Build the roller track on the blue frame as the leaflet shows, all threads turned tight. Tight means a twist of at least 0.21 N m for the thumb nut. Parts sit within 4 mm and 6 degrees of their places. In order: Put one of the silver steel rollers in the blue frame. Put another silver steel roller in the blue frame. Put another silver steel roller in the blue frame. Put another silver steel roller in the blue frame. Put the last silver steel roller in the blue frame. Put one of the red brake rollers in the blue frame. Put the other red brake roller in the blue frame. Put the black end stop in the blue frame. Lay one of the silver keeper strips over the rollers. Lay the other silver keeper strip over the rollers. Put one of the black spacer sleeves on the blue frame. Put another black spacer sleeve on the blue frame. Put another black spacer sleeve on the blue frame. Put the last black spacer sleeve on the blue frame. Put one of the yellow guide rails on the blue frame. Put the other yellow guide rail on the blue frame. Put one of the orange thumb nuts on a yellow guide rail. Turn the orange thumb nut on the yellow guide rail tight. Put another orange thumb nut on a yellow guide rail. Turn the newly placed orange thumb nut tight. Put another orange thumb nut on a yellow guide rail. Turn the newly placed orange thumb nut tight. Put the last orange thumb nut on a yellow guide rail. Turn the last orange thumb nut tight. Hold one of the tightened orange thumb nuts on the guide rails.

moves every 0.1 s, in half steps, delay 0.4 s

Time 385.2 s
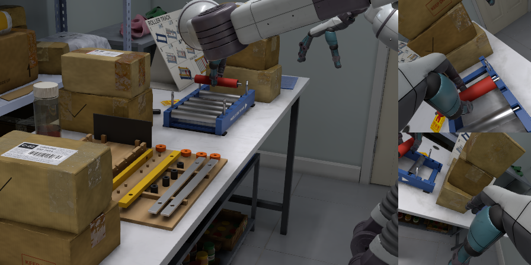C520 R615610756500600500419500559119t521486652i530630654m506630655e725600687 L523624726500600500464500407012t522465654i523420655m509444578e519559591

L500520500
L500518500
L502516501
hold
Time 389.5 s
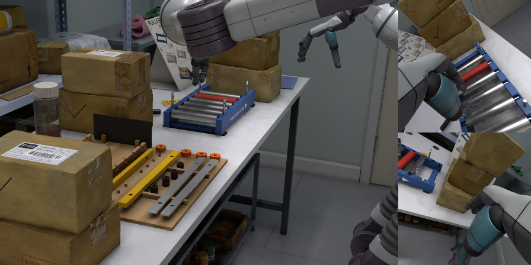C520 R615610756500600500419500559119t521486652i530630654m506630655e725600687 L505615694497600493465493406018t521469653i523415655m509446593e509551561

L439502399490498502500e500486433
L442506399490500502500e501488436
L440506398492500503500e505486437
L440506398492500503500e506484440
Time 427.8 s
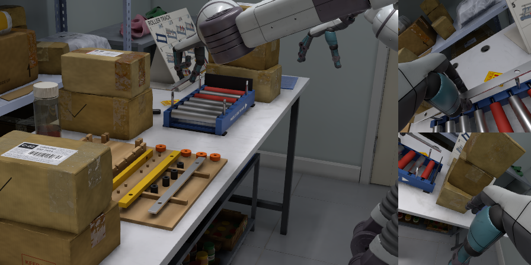C520 R615610756500600500419500559119t521486652i530630654m506630655e725600687 L498619723497600501597503474005t522459653i524424655m509444578e523561598

L500514496
hold
L502504501
hold
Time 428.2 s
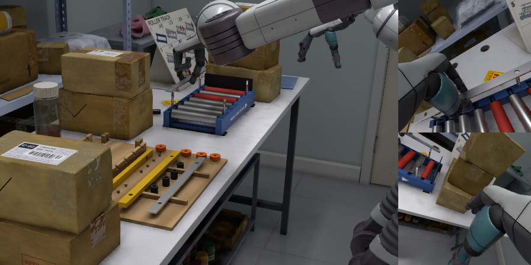C520 R615611757500600500419500559119t521486652i530630654m506630655e725600687 L498621722497600502596504473005t522459653i524424655m509444578e523562596

hold
L500504500
L499508502
L501512503497500501500
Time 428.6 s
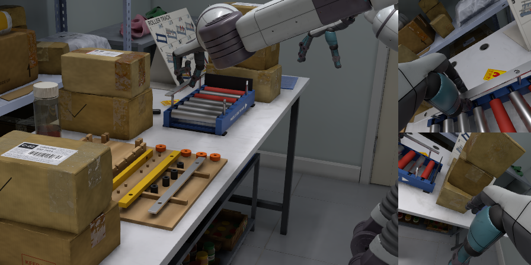C520 R615610756500600500419500559119t521486652i530630654m506630655e725600687 L498623721497600503596504473005t522459653i524424655m509444578e523563595

L500512500
L500514500
L499516497
L500518500
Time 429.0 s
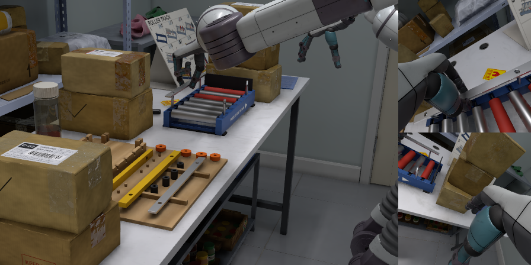C520 R615610756500600500419500559119t521486652i530630654m506630655e725600687 L498624721497600502596504473005t522459653i524424655m509444578e524564596

L500522500
L502524501e502506501
L500520500
L498512499
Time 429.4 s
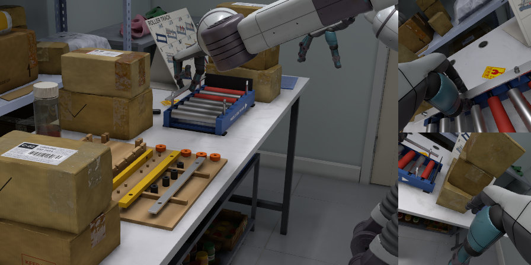C520 R615610756500600500419500559119t521486652i530630654m506630655e725600687 L498627721497600501596504473005t522459653i524424655m509444578e524565596

hold
hold
hold
L500500500
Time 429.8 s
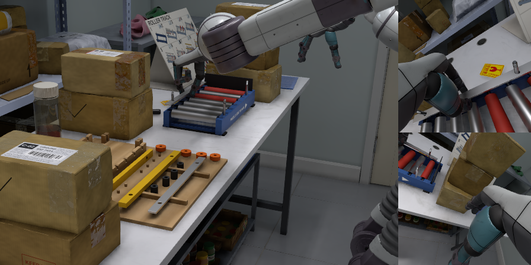C520 R615610756500600500419500559119t521486652i530630654m506630655e725600687 L498631721497600502596504473005t522459653i524424655m509444578e525566597

hold
hold
hold
Lt501494499i501506499
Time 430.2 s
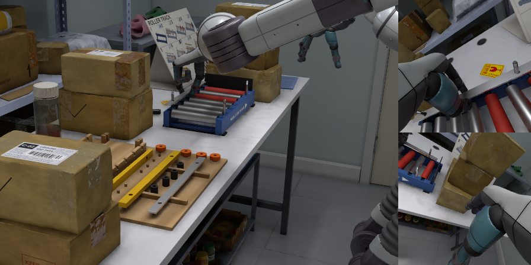C520 R615610756500600500419500559119t521486652i530630654m506630655e725600687 L498631721497600502596503473005t522459653i524424655m509444578e525566597

Lt500499500i500501500
Lt500501500i500499500
hold
Lt500501500
Lt500502500i500500499
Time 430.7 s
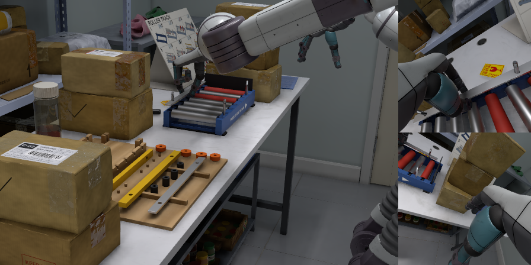C520 R615610756500600500419500559119t521486652i530630654m506630655e725600687 L498631721497600502596504473006t522459653i524423655m509444578e525566596

Lt500505500i499496500
Lt499508500i499495500m500500502
Lt499508500m500502508
Lt500506500m500504508
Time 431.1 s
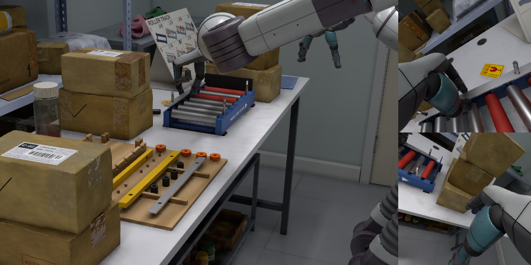C520 R615610756500600500419500559119t521486652i530630654m506630655e725600687 L498631721497600502596504473007t522460653i523422655m509444578e525566596

Lt500504500m500500507
Lm500500503
L500494500m500500503
L500478500m500500503
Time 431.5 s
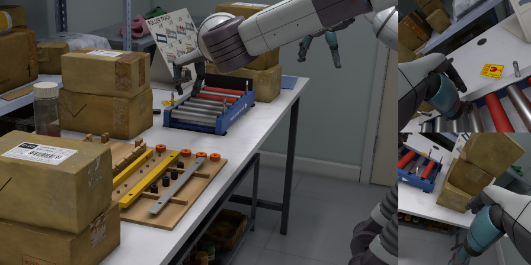C520 R615610756500600500419500559119t521486652i530630654m506630655e725600687 L498631721497600502596504473015t521466653i523418655m509444581e525566596

L498454495t500498501
L500428482t500497500m500500503e475470478
L500422460m499500503e467468459
L500436428e464478430
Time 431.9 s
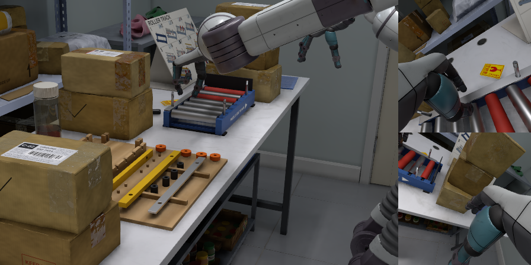C520 R615610756500600500419500559119t521486652i530630654m506630655e725600687 L498630721497600502596504473017t521469653i523417655m509446588e525566596

L499464401e467494405
L500486386e472504392
L499500383e481508387
L500508381e485508387
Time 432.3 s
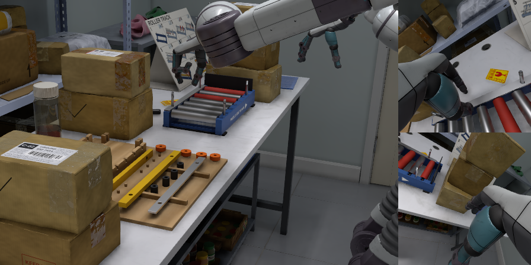C520 R615610757500600500419500559119t521486652i530630654m506630655e725600687 L498619718496600502596504473015t522467653i523417655m509446592e521562592

L499508383499498497500e490504387
L502510382e494504387
L500508381e502500386
L500508381e507496385
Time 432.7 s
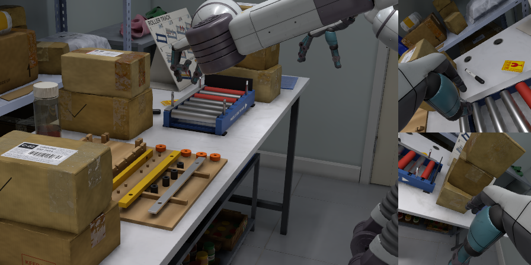C520 R615610756500600500419500559119t521486652i530630654m506630655e725600687 L498614693496600502596505473015t522467653i523417655m508446592e514562565

L500508381498498499500e511492385
L502510382e515490386
L501508384e520488385
L499508383e525484385
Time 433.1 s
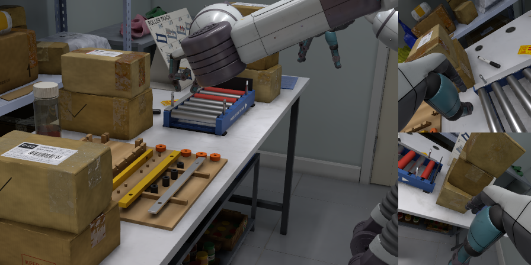C520 R615610756500600500419500559119t521486652i530630654m506630655e725601687 L497615673496600502596504474015t522467653i523417655m508446592e514563548

L499506383498498499500e531480386
L499506383e537476387
L501504384e542472387
L501508384e547470389
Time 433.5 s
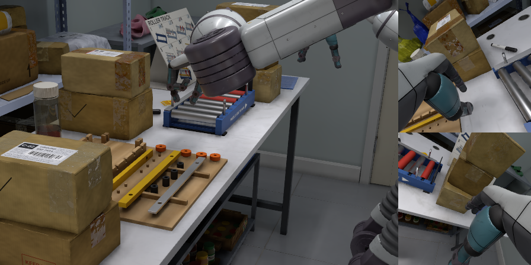C520 R615610756500600500419500559119t521486652i530630654m506630655e725601687 L497617646496600502597504474015t522467653i523417655m508446592e518560518

L501508384e553466390
L498504385500498500500e558460395
L499506383e563458398
L499508383e568454402
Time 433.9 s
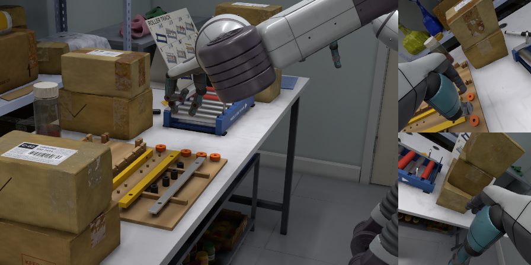C520 R615610756500600500419500559119t521486652i530630654m506630655e725600687 L497618625496600501597504475015t522467653i523417655m508446592e524556500

L501508384e572450407
L498508385e574448412
L500520390e572454424
L500544403498498499500
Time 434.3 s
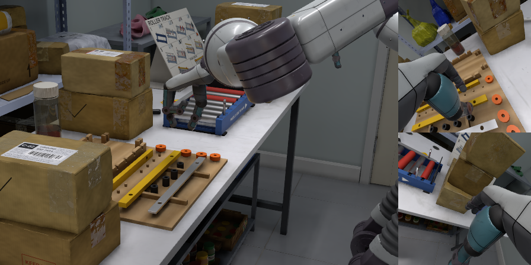C520 R615610756500600500419500559119t521486652i530630654m506630655e725600687 L497619601496600501597504476015t522467653i523417655m508446592e536548478

L500560426
L499566457
L499550484
L499528497
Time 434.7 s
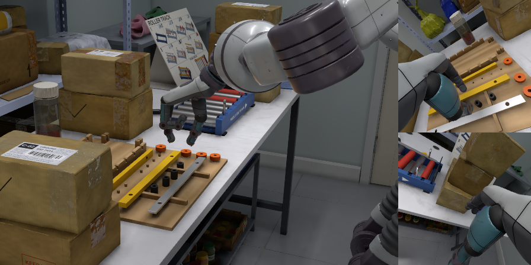C520 R615611756500600500419500559119t521486652i530630654m506630655e725601687 L497622578496600501597504476015t522467653i523417655m508446592e551539460

hold
hold
hold
L504512497503500499500
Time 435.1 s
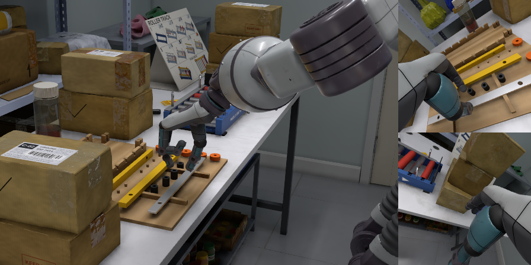C520 R615610756500600500419500559119t521486652i530630654m506630655e725601687 L496634567497600501597504477015t522467653i523417655m508446592e557539456

L507524495
L507530495
L505526498
L503522499
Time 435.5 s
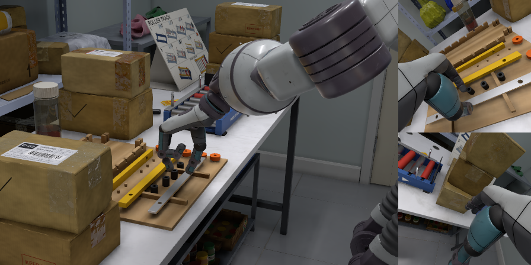C520 R615610756500600500419500559119t521486652i530630654m506630655e725601687 L496634567496600500597504477015t522467653i523417655m508446592e557539456

L503516499
L504508497
L508502497
L511500496
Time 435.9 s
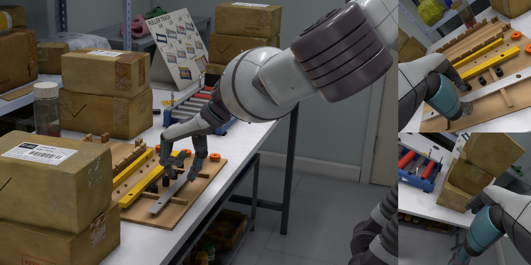C520 R615610756500600500419500559119t521486652i530630654m506630655e725601687 L498640566497600502597504477015t522467653i523417655m508446592e557541456

L513500496
L513500496
L511500496
L506500496
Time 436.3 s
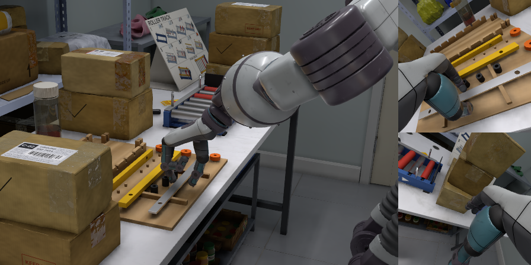C520 R615610756500600500419500559119t521486652i530630654m506630655e725601687 L499642566497600502597504477015t522467653i523417655m508446593e558541456

L501500498
L494502504
L488506505
L489512504e489502508
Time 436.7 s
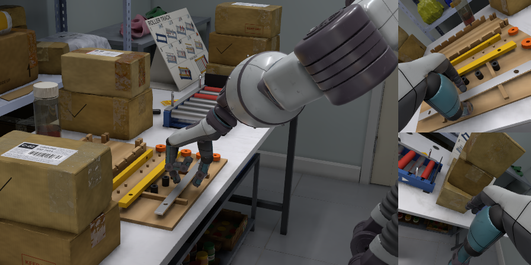C520 R615610756500600500419500559119t521486652i530630654m506630655e725601687 L501642565497600502597504477015t522467653i523417655m508446593e559541455

L495516502
hold
hold
hold
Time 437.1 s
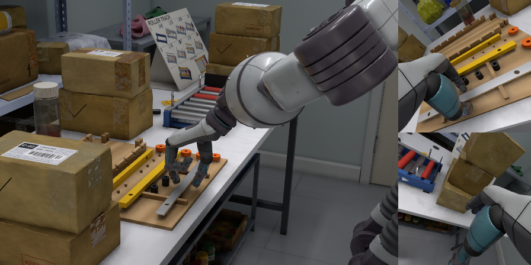C520 R615610756500600500419500559119t521486652i530630654m506630655e725601687 L500642565497600502597504477015t522467653i523417655m508446593e558541456

L500502500i500503500
Lt500496500i501506500
Li501506500
Li501506500
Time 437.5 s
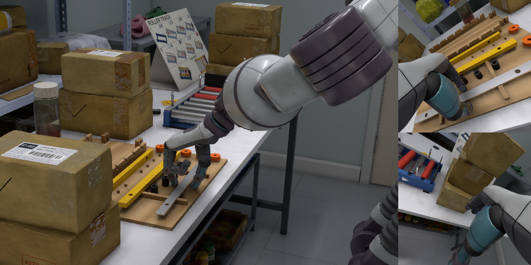C520 R615610756500600500419500559119t521486652i530630654m506630655e725601687 L500644566497600502597504477015t521466653i523417655m508446593e557542457

Lt500496500i500506500
Lt500496500i500506500
Lt500496500
Lt501497499i501504499
Lt501494498i501507497m501500497
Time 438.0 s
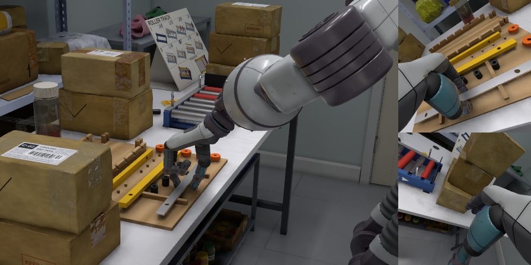C520 R615610756500600500419500559119t521486652i530630654m506630655e725601687 L500644566497600502597503477009t521464653i524423655m508446593e557542457

Lt501490497i502510496m501501496
L500500500
L500488500i501508498m500500496
L498474499m500500496
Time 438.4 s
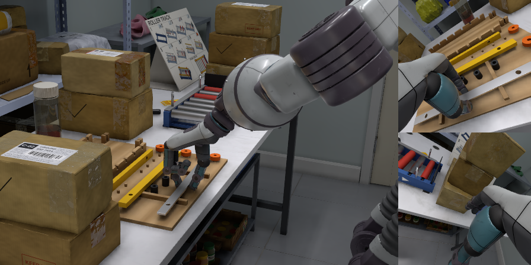C520 R615610756500600500419500559119t521486652i530630654m506630655e725601687 L500644566497600502597503477007t521464653i524427656m508446593e557542457

L498462499t501490498m500500496
L500456500m500500496
L502442501
L501424503i501510497m500500496
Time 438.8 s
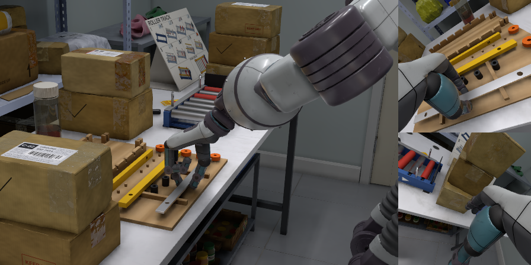C520 R615610756500600500419500559119t521486652i530630654m506630655e725601687 L500642566497600502597504477006t521463653i524427655m509446587e558541456

L504408518
L509404536m500499497e485476503
L517426567e460502527
L524456593e438530551
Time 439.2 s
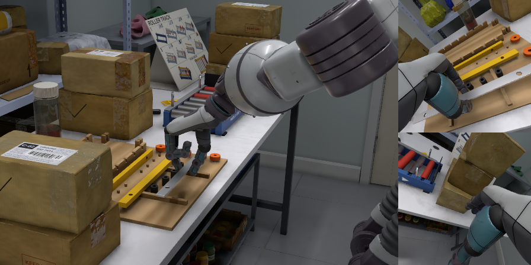C520 R615610756500600500419500559119t521486652i530630654m506630655e725601687 L500630566497600502597504477006t521462653i524427655m509446583e559536454

L529482611498502499500m500499499e423554573
L530492614e421560585
L531498615e422564595
L531496615e426560602
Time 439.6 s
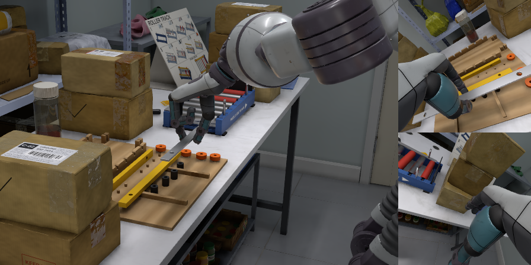C520 R615610756500600500419500559119t521486652i530630654m506630655e725600687 L503615578496600502597504477006t521462653i524427655m509445580e553536458

L531498615e429558610
L531498615e435554615
L530496614e442550619
L530498614500502500500e449548622
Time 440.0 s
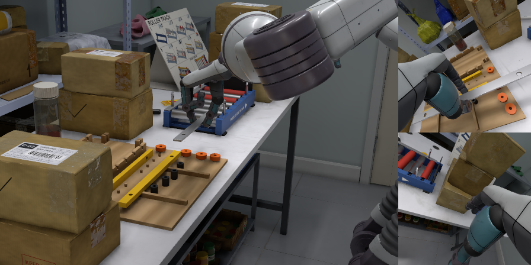C520 R615610756500600500419500559119t521486652i530630654m506630655e725600687 L508614598497600501597504476006t521462653i524427655m509444579e541545472

L530498614e456544626
L531496615e462540629
L531494615e471532629
L532498613e478530628
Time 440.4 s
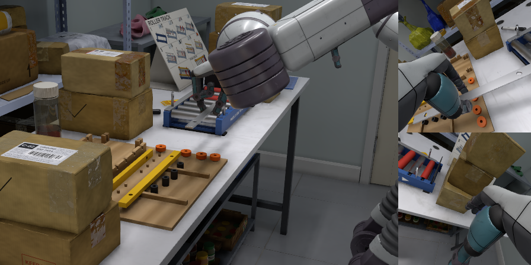C520 R615610756500600500419500559119t521486652i530630654m506630655e725600687 L516613624497600501597503476006t521462653i524427655m509444579e525559501

L531496612e485526627
L531498612e489524627
L530496614e497518626
L530496614e502514624
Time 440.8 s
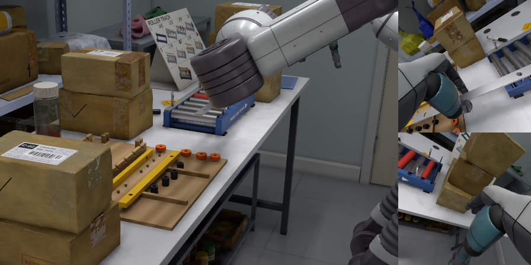C520 R615610756500600500419500559119t521486652i530630654m506630655e725600687 L521613644497600501597503475006t521462653i524427655m509444579e520565521

L531496612501502503500e508510621
L531498612e514506619
L532498613e519504617
L531500612e523502613
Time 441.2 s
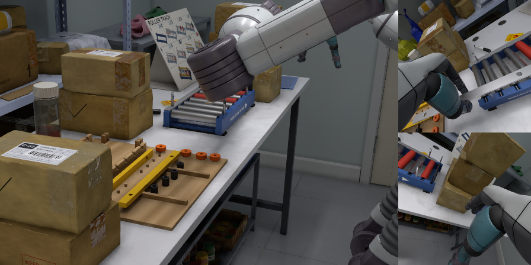C520 R615610756500600500419500559119t521486652i530630654m506630655e725600687 L528612667497600501597503476006t521462653i524427655m509444579e517569547

L530512600e526504599
L524522586e527506579
L515534555
L506538528
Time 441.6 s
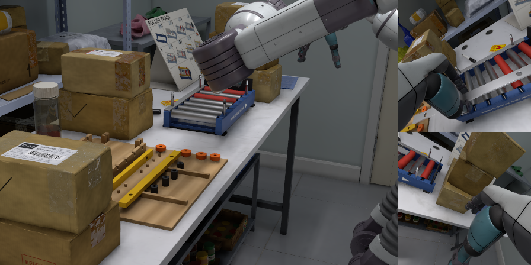C520 R615610756500600500419500559119t521486652i530630654m506630655e725600687 L534612690496600501597504475006t521462653i524427655m509444579e520571572

L501526507
L500510500
hold
hold
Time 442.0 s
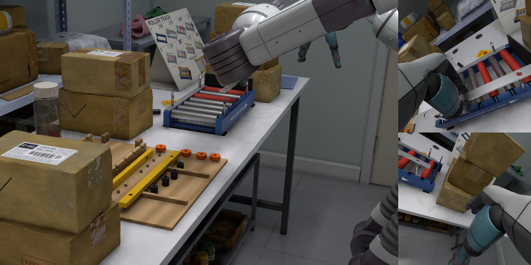C520 R615611757500600500419500559119t521486652i530630654m506630655e725600687 L539618706496600501597504475006t521462653i524427655m509444579e526573590

L499510497504502497500
L496518494509502496500
L496520494
L497514496
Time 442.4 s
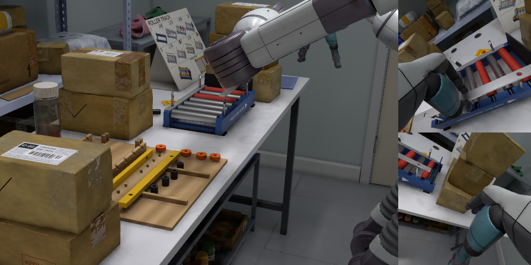C520 R615610756500600500419500559119t521486652i530630654m506630655e725600687 L539619706496600501597504475006t521462653i524427655m509444579e527574589

L500508500
hold
Lt502490497i501509497
hold
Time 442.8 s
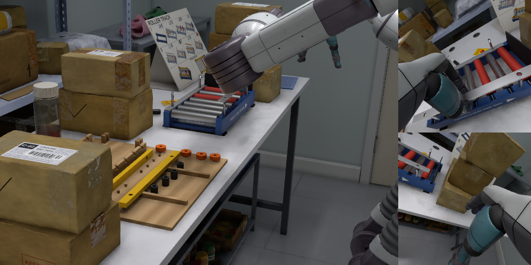C520 R615610756500600500419500559119t521486652i530630654m506630655e725600687 L538622705498600505597503474006t521462653i524427655m509444579e527576586

L500500500
L500504500
L502508501497500501500
L502512501
